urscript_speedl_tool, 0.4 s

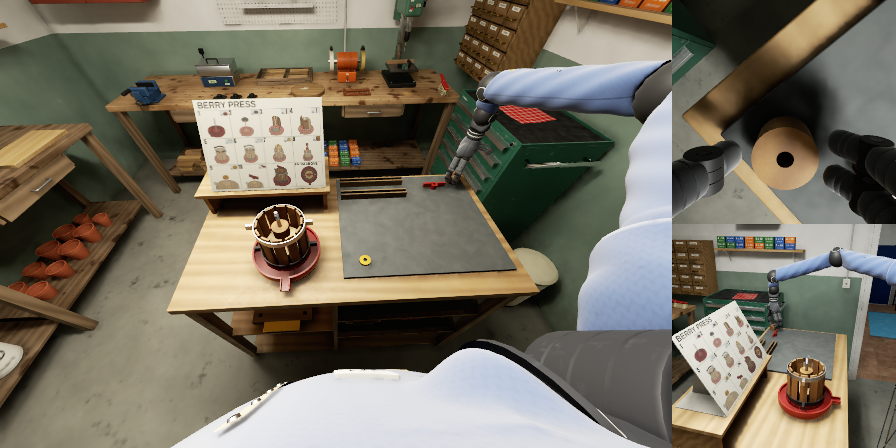R 533 630 817, 0 100 0, -63 0 -77, 66, tips 0 -45 176, 15 43 178, -15 43 178. Base. Head -10 50. Camera 1543, 0 77 64, 100 0 0

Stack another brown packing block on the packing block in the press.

speedl(in_tool([0.000, 0.000, 0.000, 0.00, 0.00, 0.00]), a=5)
rq_move(200)
set_thumb([0.000, 0.046, 0.000])
set_index([0.000, -0.046, 0.000])
set_middle([0.000, -0.047, 0.000])
set_base([0.000, 0.000, 0.000])
set_head([0.00, 0.00])
